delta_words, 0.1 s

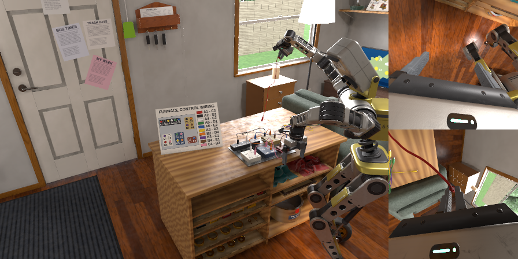R 579 479 2011, -4 77 64, -58 -54 61, 11. L 469 820 1243, 0 100 0, 88 0 47, 110. Base. Camera 990, -2 45 89, 100 5 0

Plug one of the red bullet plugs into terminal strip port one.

R right 0 close 11 B500500500
